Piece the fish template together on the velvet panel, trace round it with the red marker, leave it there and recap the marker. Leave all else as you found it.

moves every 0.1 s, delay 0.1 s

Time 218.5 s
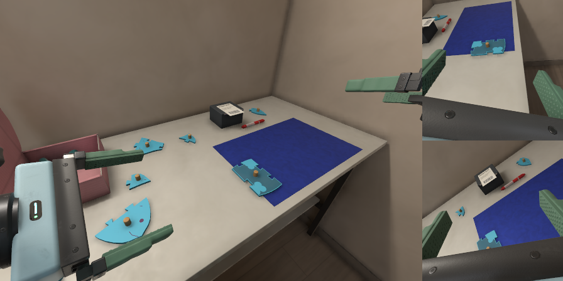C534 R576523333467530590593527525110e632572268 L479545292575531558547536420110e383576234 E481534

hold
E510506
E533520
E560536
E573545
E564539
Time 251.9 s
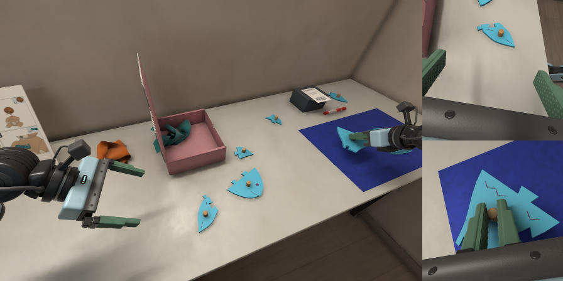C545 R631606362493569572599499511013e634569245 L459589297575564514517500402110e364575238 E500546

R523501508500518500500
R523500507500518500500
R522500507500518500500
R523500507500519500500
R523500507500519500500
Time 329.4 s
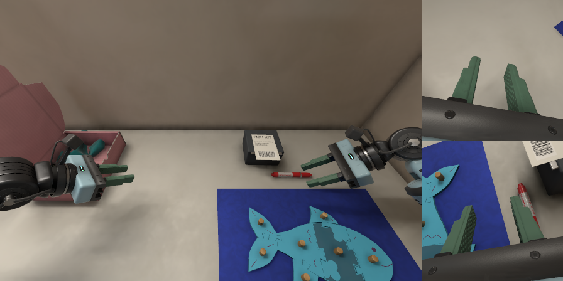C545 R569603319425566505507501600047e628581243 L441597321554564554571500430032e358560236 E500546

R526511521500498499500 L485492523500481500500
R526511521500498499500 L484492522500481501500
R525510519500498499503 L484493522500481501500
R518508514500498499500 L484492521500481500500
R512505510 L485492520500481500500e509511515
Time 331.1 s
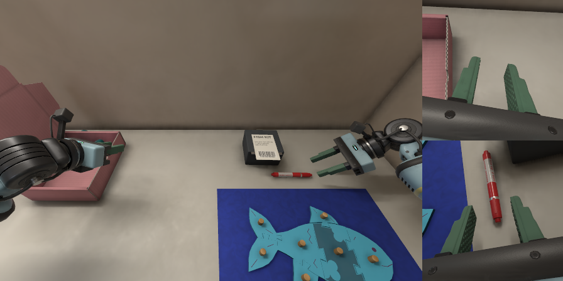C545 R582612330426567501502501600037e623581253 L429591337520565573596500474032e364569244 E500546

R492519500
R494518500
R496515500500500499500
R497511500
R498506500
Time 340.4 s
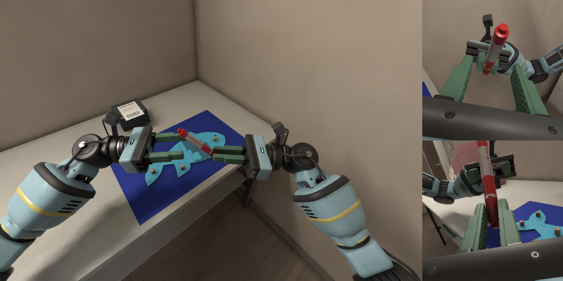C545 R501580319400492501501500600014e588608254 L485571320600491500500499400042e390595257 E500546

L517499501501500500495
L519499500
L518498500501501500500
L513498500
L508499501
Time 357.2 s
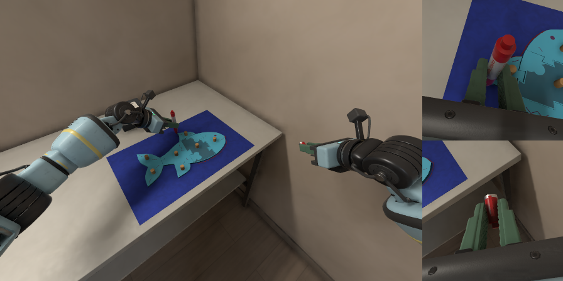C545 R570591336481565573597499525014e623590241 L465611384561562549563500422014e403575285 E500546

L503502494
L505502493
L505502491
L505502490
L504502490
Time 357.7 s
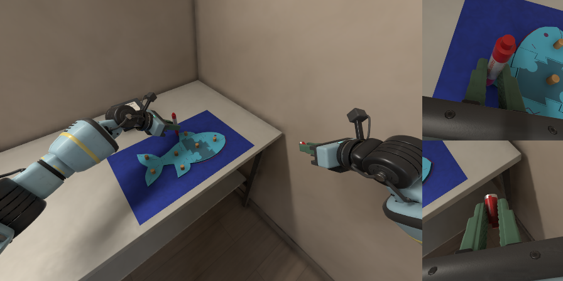C545 R570591336481565573597499525014e623590241 L467611380561562550563501422014e401576283 E500546

L503502490
L502502489
L502502488
L502502487
L502502488
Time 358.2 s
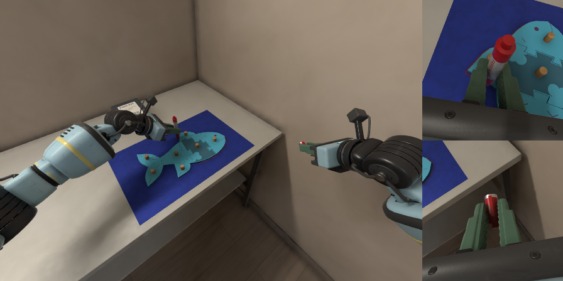C545 R570592336481565573597499525014e623590241 L468611375561562550563501422014e397577280 E500546

L501502490
L500502493
L498502495
L496502495
L494502493
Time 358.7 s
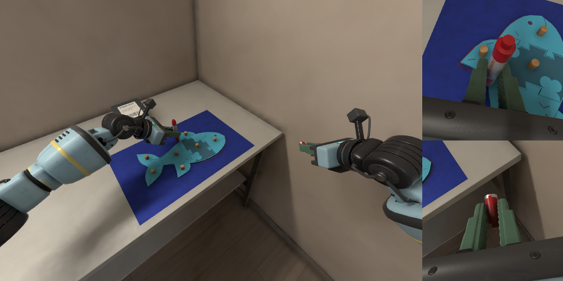C545 R570592336481565573597499525014e622590241 L468611371561562550563500422014e394577277 E500546

L493502491
L492502489
L492502488
L492502488
L492502488
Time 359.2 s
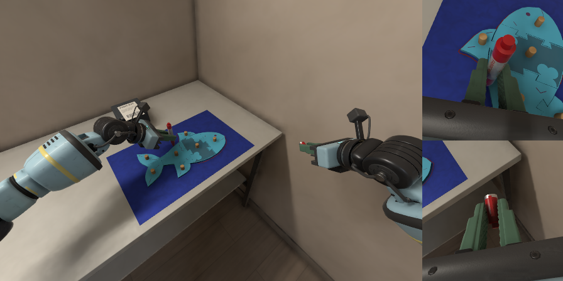C545 R570591336481565573597499525014e623590241 L463611365561562550563500422014e388578273 E500546

L492502487
L492502485
L491502484
L491502486e487495490
L493502488
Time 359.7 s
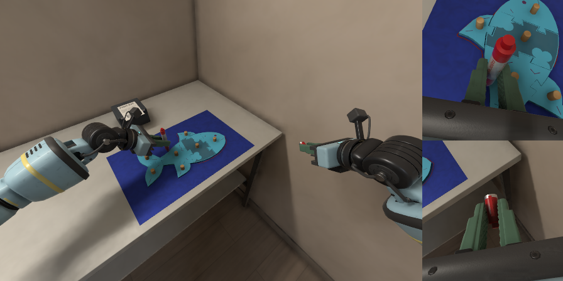C545 R570591336481565573597499525014e623590241 L459611359561561550563500422014e382577268 E500546

L493502490
L492502491
L492502491
L492502491
L494502493
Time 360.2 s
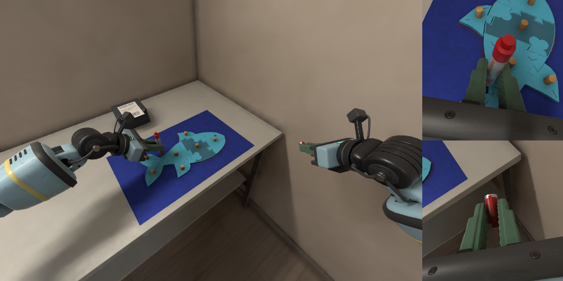C545 R570592336481565573597499525014e623590241 L455611354561561550563500422014e377575263 E500546

L496502495
L496502498
L496502500
L494502502
L492502504
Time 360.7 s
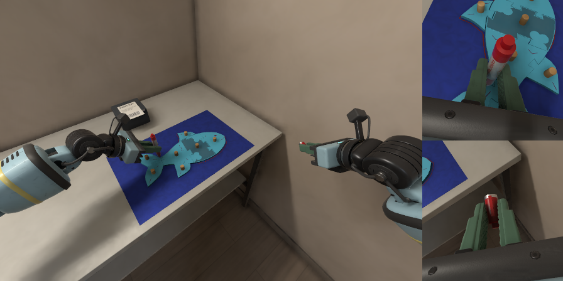C545 R570592336481565573597499525014e622590241 L453611353561562550563500422014e376575262 E500546

L490502505
L488502506
L488502506
L490502504
L490502504
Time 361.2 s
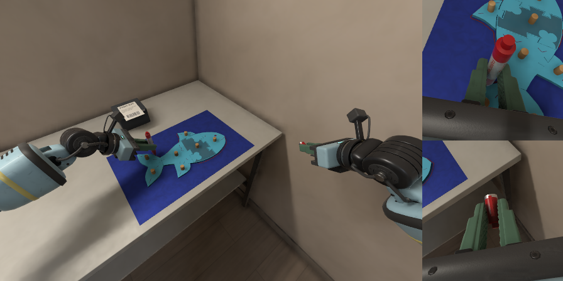C545 R570592336481565573597499525014e622590241 L448611356562561549563500422014e375574262 E500546

L489502503
L489502502
L488502502
L488502501
L488502501
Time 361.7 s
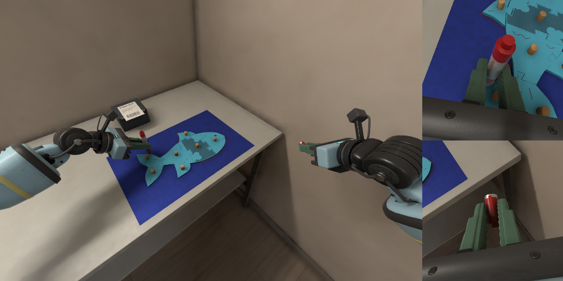C545 R570592336481565573597499525014e622590241 L442611357561562549563500422014e374573261 E500546

L487502500
L486502499
L485502499
L483502499
L484502499
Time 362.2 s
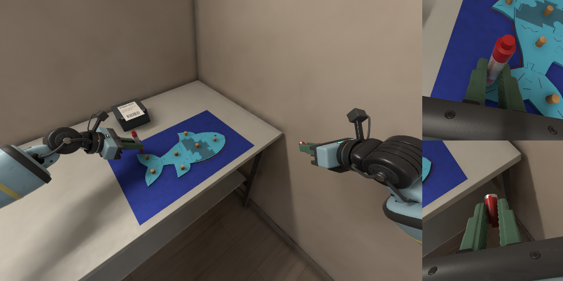C545 R570592336481565573597499525014e622590241 L435611357562561549563500422014e372572258 E500546

L487502500
L491502500
L493502499
L495502498
L497502498
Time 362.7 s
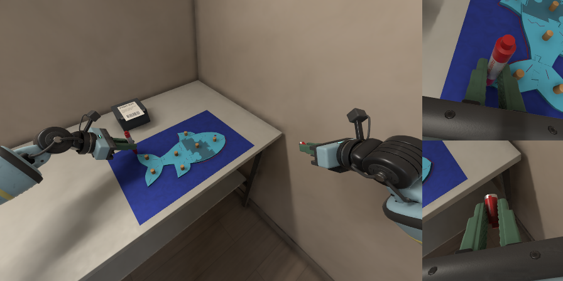C545 R570592336481565573597499525014e622590241 L431611356562561549563500422014e370572256 E500546

hold
L499502499
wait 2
L500502499
L500502497
L502502495
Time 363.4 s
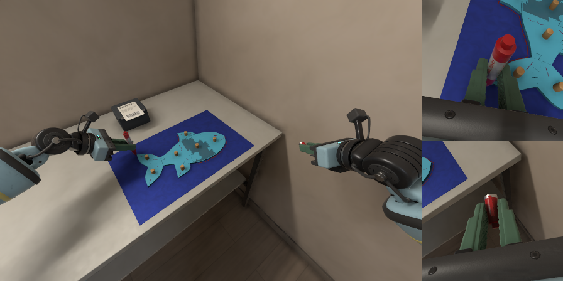C545 R570592336481565573597499525014e622590241 L430611355561561550563500422014e370571256 E500546

L503502493
L505502491
L506502490
L507502489
L507501488
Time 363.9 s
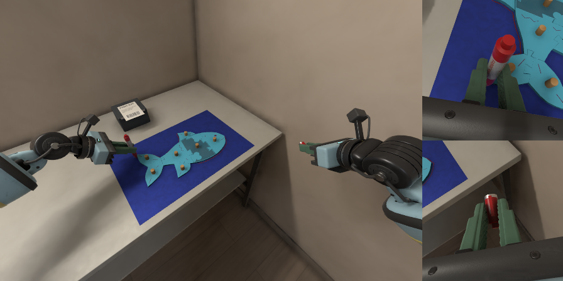C545 R570592336481565573597499525014e623590241 L433611351561562550563500422014e368571253 E500546

L507501489
L507501490
L507502492
L507502493
L508501492
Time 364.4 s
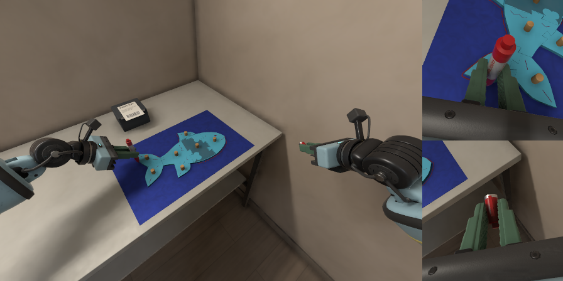C545 R570592336481565573597499525014e623590241 L436611347561562550563500422014e367570251 E500546

L508501493
L509501494
L509502494
L511501493
L511501493
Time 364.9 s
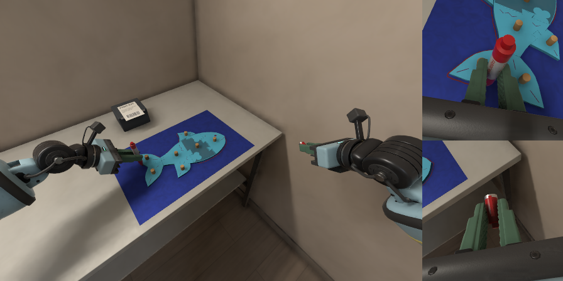C545 R570592336481565573597499525014e623590241 L441611343561562550563500422014e366570250 E500546

L511501494
L509501496
L506501497
L503501497
L501502495
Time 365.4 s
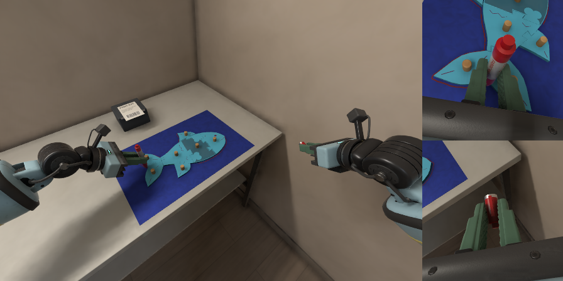C545 R570592336481565573597499525014e622590241 L444611341561562550563500422014e367571250 E500546

L500501493
L500501490
L500501488
L500501488
L500501488e494493493
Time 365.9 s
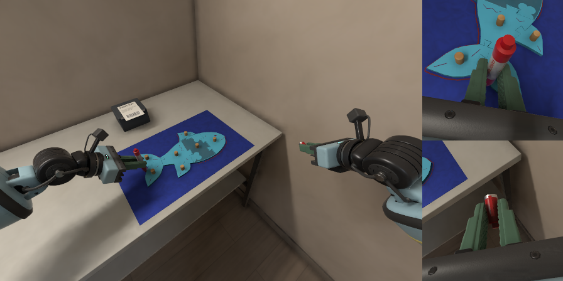C545 R570592336481565573597499525014e622590241 L444611336561562550563500422014e364569247 E500546

L500501488
L500501489
L502501489
L502501490
L503501491
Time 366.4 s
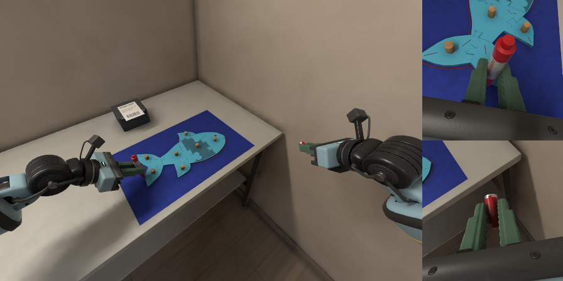C545 R570592336481565573597499525014e622590241 L445611330561562550563500422014e362567244 E500546

L504501491
L505502490
L505501490
L506501489
L506501489
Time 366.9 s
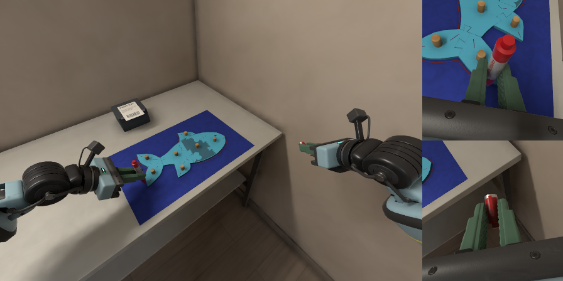C545 R570592336481565573597499525014e623590241 L447611325561562550563500422014e361566242 E500546

L506501490
L505501492
L504501494
L503501496
L503501498
